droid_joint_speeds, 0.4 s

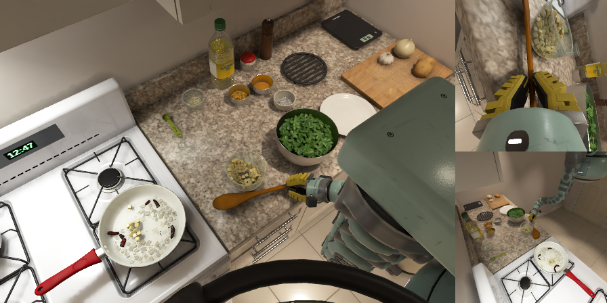R joints 75 2 1 17 60 -31 2, 497 -150 35, 77 41 -49, 58 -14 80, 5. Torso joints 838. Camera 225 259 935, 46 -30 -84, -58 -81 -2

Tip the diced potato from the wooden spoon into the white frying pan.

[-0.01, 0.01, 0.00, -0.01, -0.01, 0.00, 0.01, 0.66, 0.000]
